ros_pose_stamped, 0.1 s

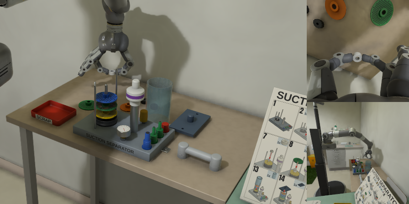R 720 -163 81, -2 4 -100, -25 97 4, 21, tips 0 -25 158, 30 113 165, 0 20 160, -30 113 166. Base. Camera -742 -644 782, 86 18 -47, 24 -97 6
pose: {position: {x: 0.7196, y: -0.1630, z: 0.0810}, orientation: {x: 0.128, y: -0.992, z: -0.020, w: 0.007}}
gripper: {position: 0.0209}
thumb: {thumb_x: 0.0000, thumb_y: -0.0247, thumb_z: 0.1576}
index: {index_x: 0.0303, index_y: 0.1133, index_z: 0.1654}
middle: {middle_x: 0.0000, middle_y: 0.0195, middle_z: 0.1604}
ring: {ring_x: -0.0303, ring_y: 0.1133, ring_z: 0.1656}
base: {forward: 0.0000, left: 0.0000, turn_left: 0.000}

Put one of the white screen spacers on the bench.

pose: {position: {x: 0.7433, y: -0.1578, z: 0.0428}, orientation: {x: 0.128, y: -0.992, z: -0.017, w: 0.001}}
gripper: {position: 0.0058}
thumb: {thumb_x: 0.0000, thumb_y: -0.0234, thumb_z: 0.1569}
index: {index_x: 0.0303, index_y: 0.1129, index_z: 0.1657}
middle: {middle_x: 0.0000, middle_y: 0.0155, middle_z: 0.1584}
ring: {ring_x: -0.0303, ring_y: 0.1133, ring_z: 0.1666}
base: {forward: -0.0001, left: 0.0000, turn_left: 0.000}
